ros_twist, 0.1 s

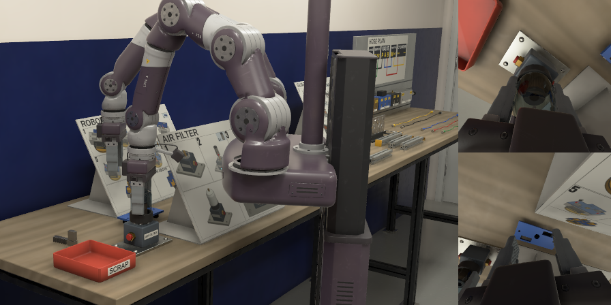R 469 -174 156, -1 -1 -100, 4 -100 1, 54. L 352 27 104, 1 0 -100, -5 -100 0, 53. Base. Camera 11 1606 595, 8 -97 -21, -100 -9 3

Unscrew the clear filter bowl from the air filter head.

right_twist: {linear: {x: 0.000, y: 0.000, z: 0.000}, angular: {x: 0.00, y: 0.00, z: 0.00}}
right_gripper: {position: 0.054}
left_twist: {linear: {x: 0.000, y: 0.000, z: 0.000}, angular: {x: 0.01, y: -0.01, z: 1.99}}
left_gripper: {position: 0.047}
cmd_vel: {linear: {x: 0.000, y: 0.000}, angular: {z: 0.00}}
